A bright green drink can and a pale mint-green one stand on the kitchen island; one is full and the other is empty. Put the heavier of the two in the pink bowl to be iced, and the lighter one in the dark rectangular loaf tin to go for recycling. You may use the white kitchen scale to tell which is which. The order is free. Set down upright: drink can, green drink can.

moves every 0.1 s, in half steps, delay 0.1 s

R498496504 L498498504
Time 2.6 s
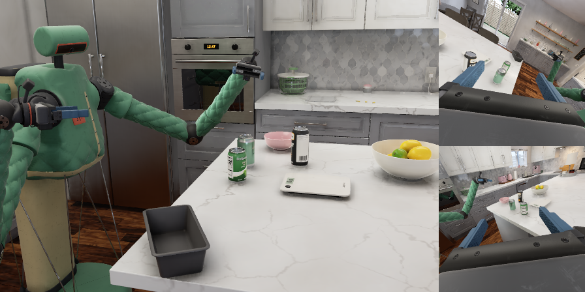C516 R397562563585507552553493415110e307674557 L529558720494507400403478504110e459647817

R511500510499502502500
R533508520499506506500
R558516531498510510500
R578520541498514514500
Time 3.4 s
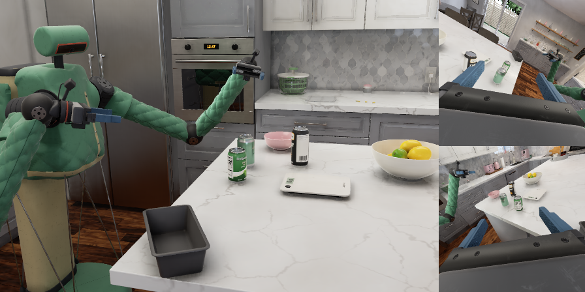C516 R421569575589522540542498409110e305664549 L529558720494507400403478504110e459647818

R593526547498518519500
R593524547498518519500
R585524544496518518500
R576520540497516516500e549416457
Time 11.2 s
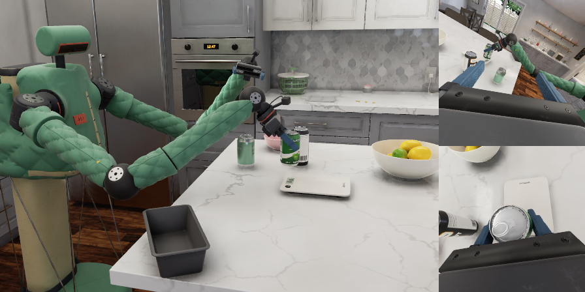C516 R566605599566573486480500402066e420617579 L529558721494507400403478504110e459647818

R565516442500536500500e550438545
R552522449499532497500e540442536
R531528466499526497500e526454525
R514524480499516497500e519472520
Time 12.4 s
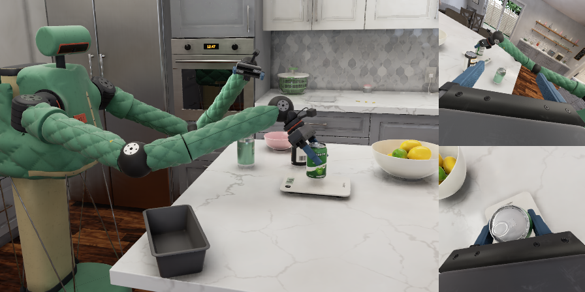C516 R581613587560573467452500412066e427605584 L529558721494507400403478504110e459647818

R497512497
R496502498
hold
hold
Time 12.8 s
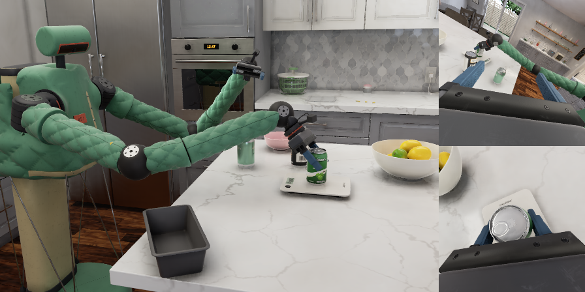C516 R581617586560573467452500412066e426607584 L529558721494507400403478504110e459647818

hold
R498500499500500500510
hold
hold
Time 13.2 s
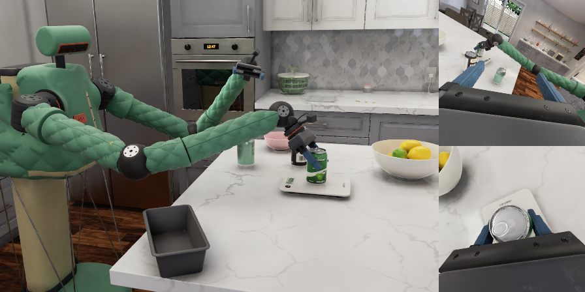C516 R581617586560573467452500412074e426607584 L529558721494507400403478504110e459647818

hold
hold
hold
hold
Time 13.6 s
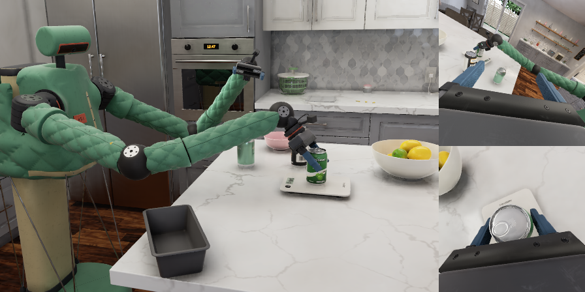C516 R581617587560573467452500412076e426607584 L529558721494507400403478504110e459647818

R496496498500500500493
hold
hold
R496496498500500500493
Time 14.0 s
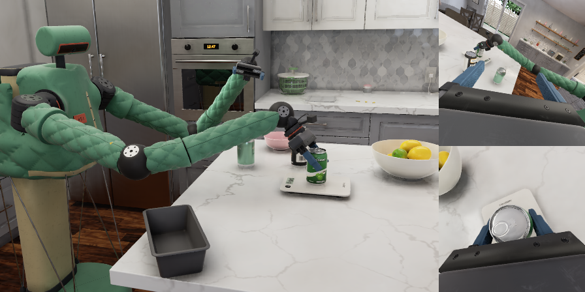C516 R581617586560573467452499412069e426607584 L529558721494507400403478504110e459647818

hold
R496496500500500500493
hold
hold
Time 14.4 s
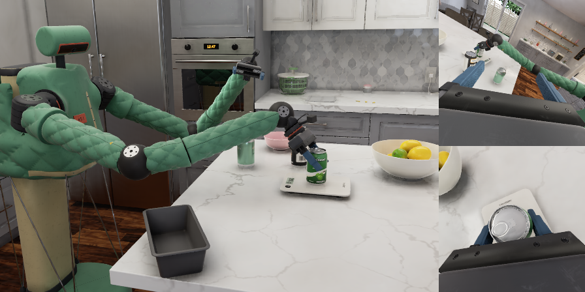C516 R581617586560573467452499412066e426607584 L529558721494507400403478504110e459647818

R498492499500500500504
R497472501500498500500
R501444507500496500500
R510420527501490498500
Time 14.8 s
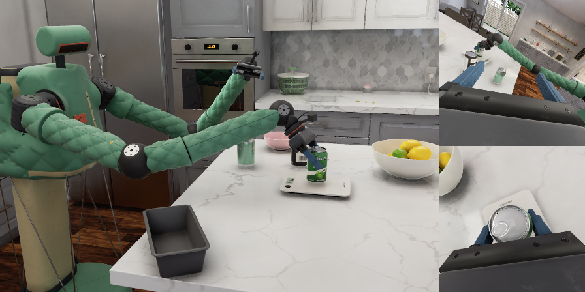C516 R582613587560573468453499412066e427605584 L529558721494507400403478504110e459647818

R522416552500484500500
R534436573500480500500
R544458591500478500500
R549478598501478498500
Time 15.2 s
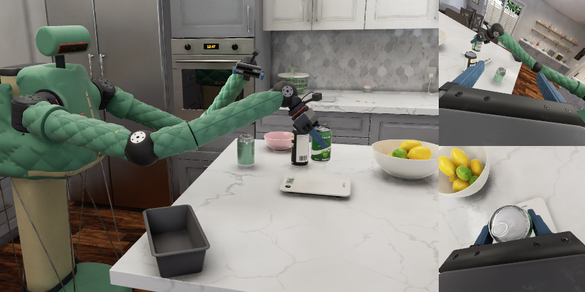C516 R588601599563573475464499407066e432597590 L529558721494507400403478504110e459647818

R550488601501478498500
R548492597500480500500
R545490603500480500500
R538490608500478500500
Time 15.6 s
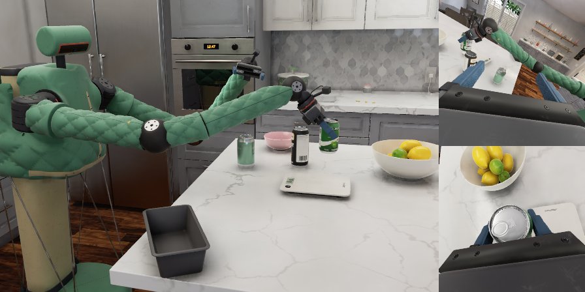C516 R600599620566574485479499402066e440591605 L529558721494507400403478504110e459647818

R528490606501478498500
R515492611501478498500
R503492612500480500500e522490596
R491490610500480500500
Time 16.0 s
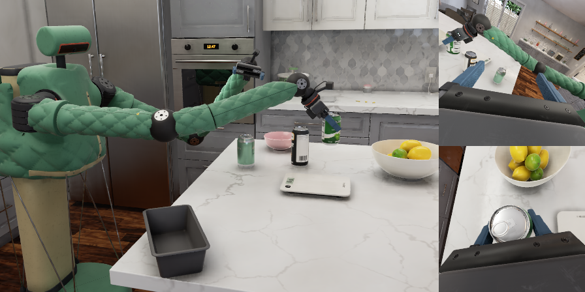C516 R606598646568573497496499400066e446587625 L529558721494507400403478504110e459647818

R477492611500478500500
R461492603501478498500
R448492602503478499500
R437490592500478500500
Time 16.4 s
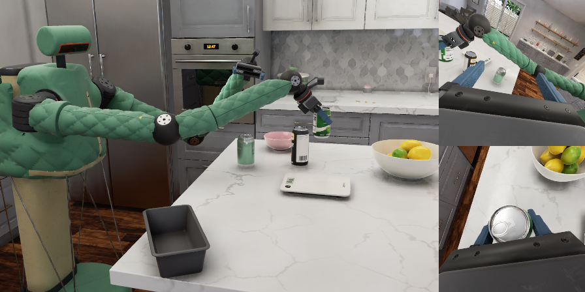C516 R600598669568573507511500401066e446593626 L529558721494507400403478504110e459647818

R428492592500478500500
R422492587502478501500
R418494586501478503500
R419494584500478500500
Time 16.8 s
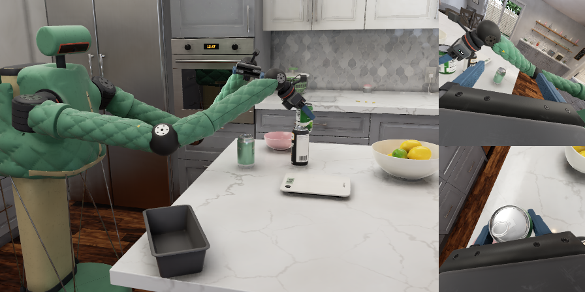C516 R585597688566573518527499404066e444601621 L529558721494507400403478504110e459647818

R419498584500478500500e498538510
R426506574502480501500
R434516566501482503500
R456526543499486502500
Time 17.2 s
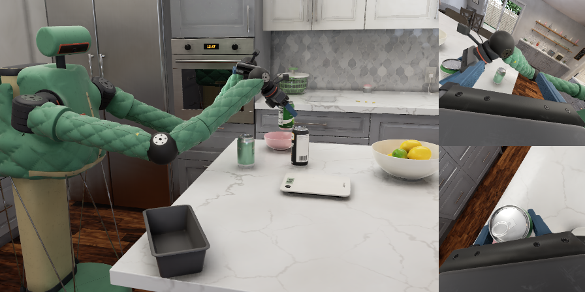C516 R570599705563573527540500408066e442609620 L529558721494507400403478504110e459647818

R470530526500490500500
R485520508
hold
R496494498
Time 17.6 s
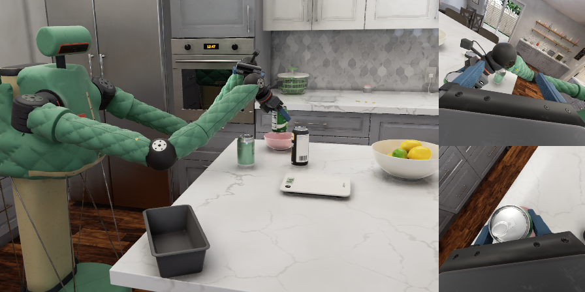C516 R567604708561573530544500410066e441612619 L529558721494507400403478504110e459647818

hold
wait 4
R496492498
hold
hold
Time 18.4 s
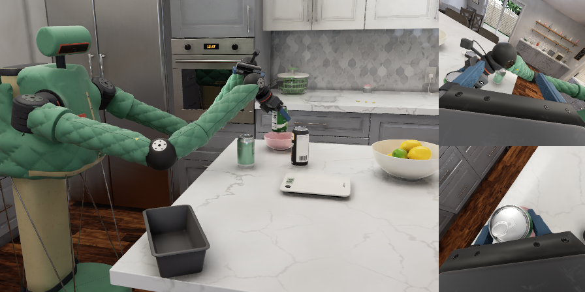C516 R567604708561573530544500410066e441612619 L529558721494507400403478504110e459647818

hold
R496514498500498500500
R497534497
R497548497
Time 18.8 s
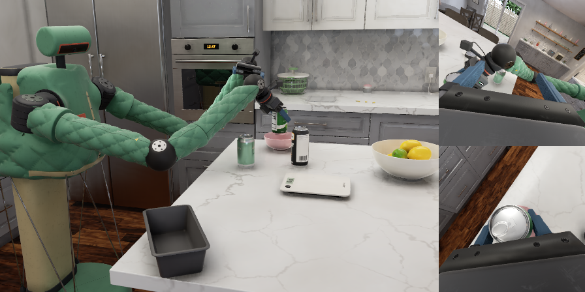C516 R567606708561573530545499411066e441613619 L529558721494507400403478504110e459647818

R497548497
R496542498
R496532498
R496524498
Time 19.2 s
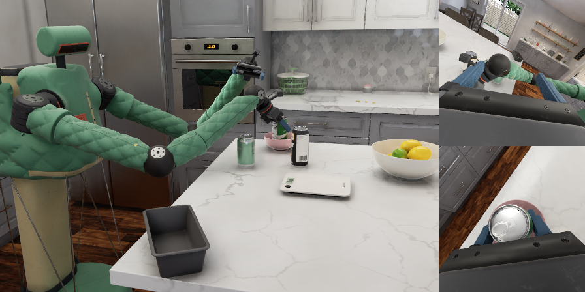C516 R567617708561573530545500411066e439619618 L529558721494507400403478504110e459647818

R497514497
R497504497
hold
hold
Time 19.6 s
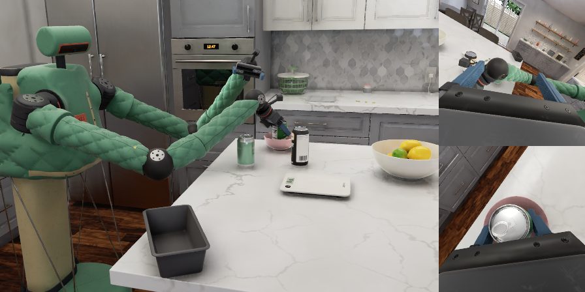C516 R567620708561573530545500411066e439621618 L529558721494507400403478504110e459647818

R498496499500500500522
hold
hold
R496498498
R489486495
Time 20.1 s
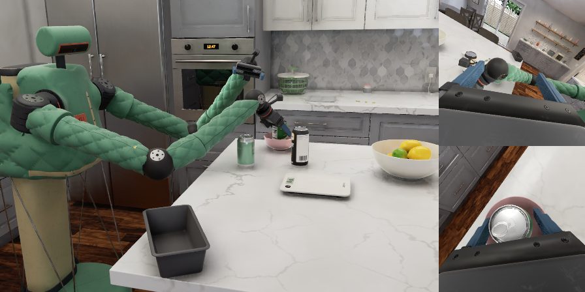C516 R567620708561573530545500411088e439621618 L529558721494507400403478504110e459647818

R476464489e500498500
R461438480
R448420474500502500500
R441414466500506500500
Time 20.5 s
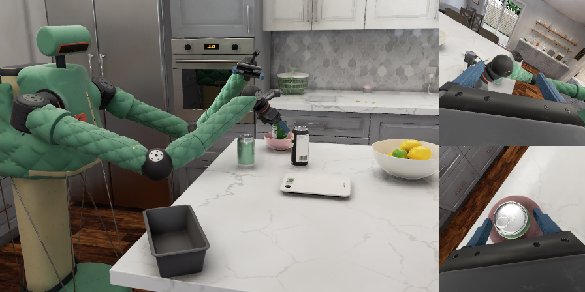C516 R563614706561573530545500411088e438620615 L529558721494507400403478504110e459647818

R434416456501512498500
R428432442501518498500
R424448427501522498500
R424466421501522498500e468514441
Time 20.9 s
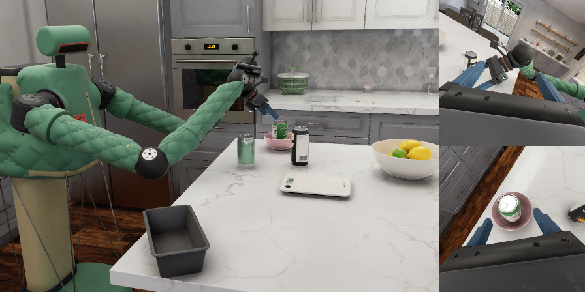C516 R548596695565572524535499406088e433616600 L529558721494507400403478504110e459647818

R422478415501522498500e462520438
R422488411501522498500e457524436
R424494412501520498500
R423498409501522498500
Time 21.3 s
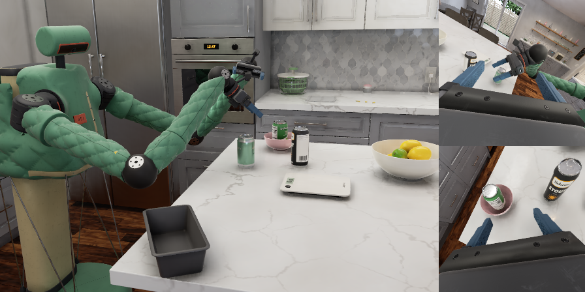C516 R534593680569571515522499402088e426619589 L529558721494507400403478504110e459647818

R424500407501522498500
R428506407501522498500
R436514411501520498500
R454524423500518500500
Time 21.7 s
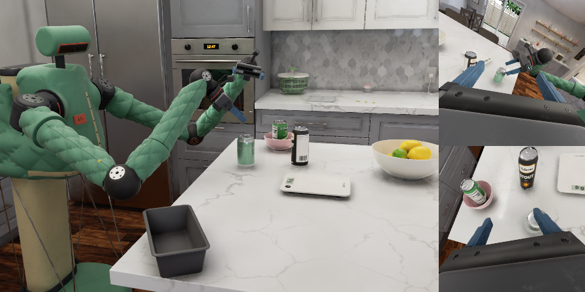C516 R519593661572569505507500400088e415622574 L529558721494507400403478504110e459647818

R480534444498514499500
R495532467498510499500
hold
R497500497
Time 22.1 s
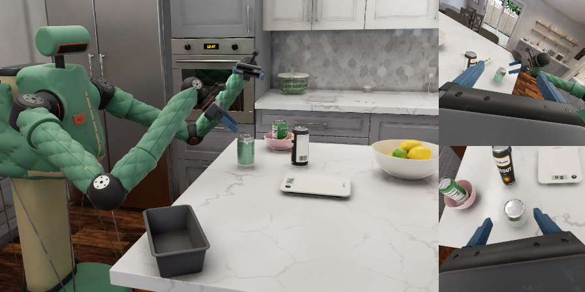C516 R513599649573568497496499400088e406626566 L529558721494507400403478504110e459647818

hold
hold
R511516496502500501496
R524536496
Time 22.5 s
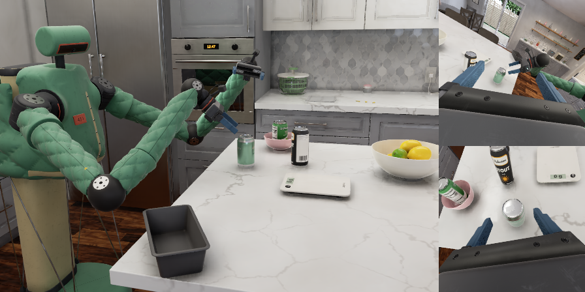C516 R513600648573568496496499400088e406626566 L529558721494507400403478504110e459647818

R537556495500500500500
R542562495
R539558496
R532548497
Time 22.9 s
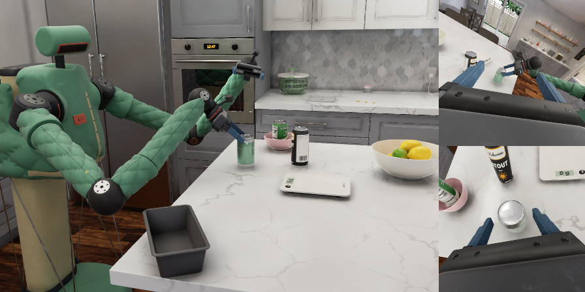C516 R522612648573569496496500400084e405632569 L529558721494507400403478504110e459647818

R523536498
R517526497
R508512497
hold
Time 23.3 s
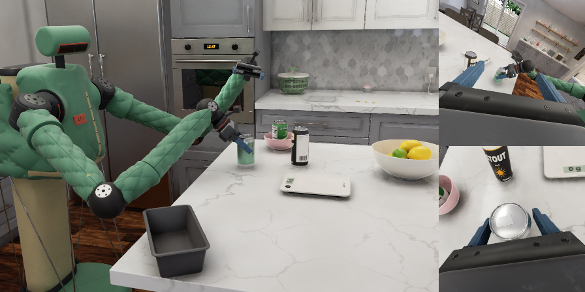C516 R527620647573569497496499400084e405635570 L529558721494507400403478504110e459647818

hold
R496496498500500500497
hold
hold
R498498499501500498497
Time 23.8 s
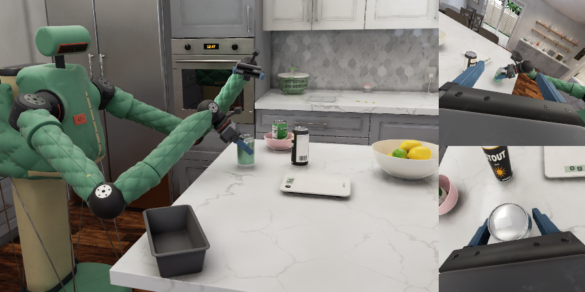C516 R527620647573568497496499400081e405635570 L529558721494507400403478504110e459647818

hold
R496496498500500500497
R496496498
R496496498500500500497
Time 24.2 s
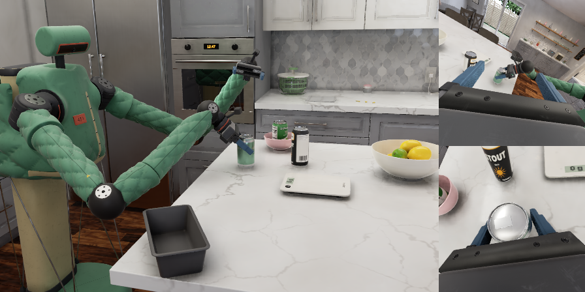C516 R527620647573568497496500400075e404635570 L529558721494507400403478504110e459647818

R498498499
R498498499500500500497
hold
R496496498500500500497
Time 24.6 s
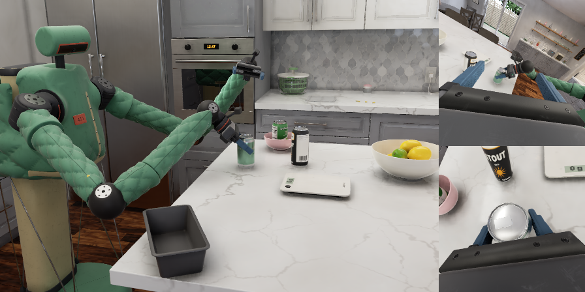C516 R527620647573568497496499400069e404635570 L529558721494507400403478504110e459647818

hold
R496496498500500500497
hold
R498496499501500498497
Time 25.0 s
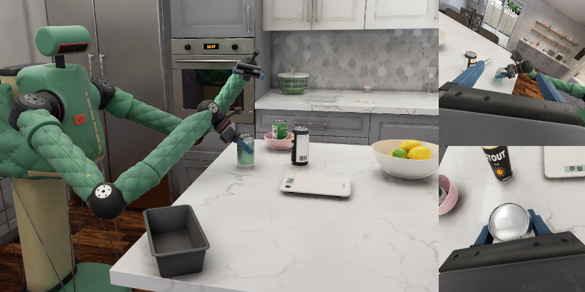C516 R527620647573568497496499400065e404635570 L529558721494507400403478504110e459647818

R498492499
R496472498500502500500
R497444497
R494416489500506500497
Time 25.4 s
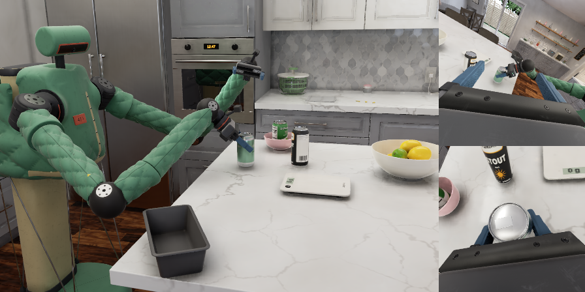C516 R527617647573568496495500400065e405634570 L529558721494507400403478504110e459647818

R488404473500512500500
R479410446500514500500
R471432420500514500500
R464454397500514500500
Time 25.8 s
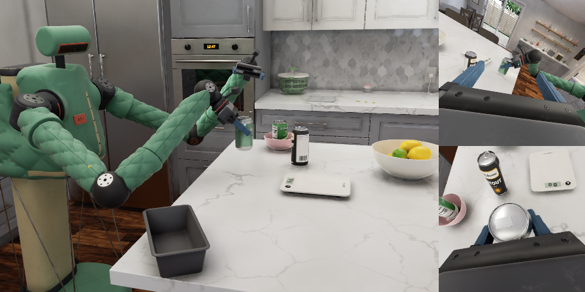C516 R524599639572568490487499401065e408625568 L529558721494507400403478504110e459647818

R462476392500514500500
R463490390500514500500 L496496498
R462494387500514500500
R463496390500514500500
